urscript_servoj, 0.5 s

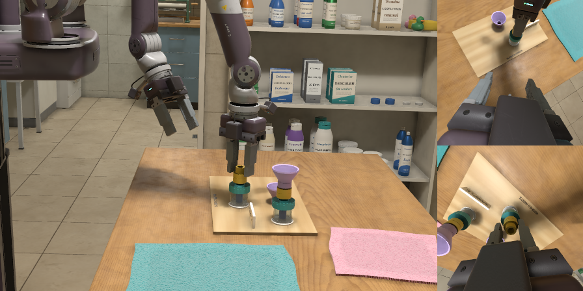R joints 10 53 27 79 0 21 126, 471 -258 98, -1 0 -100, -70 71 1, 36. L joints -47 39 32 109 0 -33 1, 349 -121 163, 37 -41 -83, -73 -68 1, 73. Torso joints 913. Base. Camera 190 -1588 538, 16 95 -27, 99 -16 3
servoj([0.1659, 0.9255, 0.4764, 1.3823, -0.0010, 0.3629, 2.1964]) # right
rq_move(158) # right
servoj([-0.8207, 0.6779, 0.5532, 1.8991, -0.0045, -0.5748, 0.0087]) # left
rq_move(56) # left
set_torso([0.913])
set_base([0.000, 0.000, 0.0000])

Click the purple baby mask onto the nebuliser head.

servoj([0.1638, 0.8784, 0.4673, 1.4068, 0.0021, 0.3929, 2.1301]) # right
rq_move(157) # right
set_base([0.000, 0.000, -0.0001])
